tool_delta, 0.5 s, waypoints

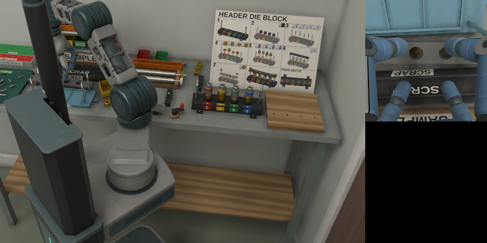R -451 888 1324, 0 100 0, -59 0 81, 69, tips 0 -44 157, 44 0 158, 0 44 158, -44 0 157. Base. Camera 963, 2 65 76, 100 -3 0

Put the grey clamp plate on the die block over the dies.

R500500540500500500494t500505500i494500500m500494500r505500500 B500500500
